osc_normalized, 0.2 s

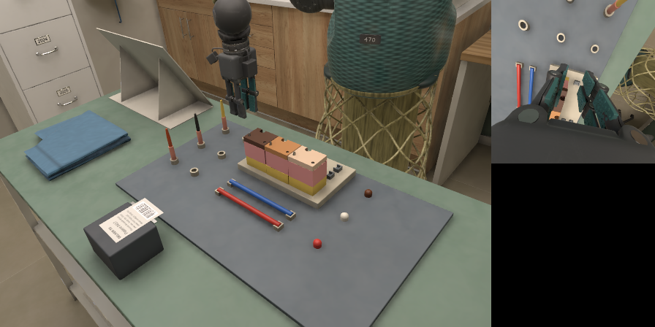R 573 -234 165, 1 1 -100, -95 30 0, 29. Base. Camera 1342 215 618, -70 -42 -58, -45 89 -10

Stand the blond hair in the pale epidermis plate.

[-0.169, -0.220, 0.018, 0.000, 0.000, 0.000, 0.49, 0.000, 0.000, 0.000]
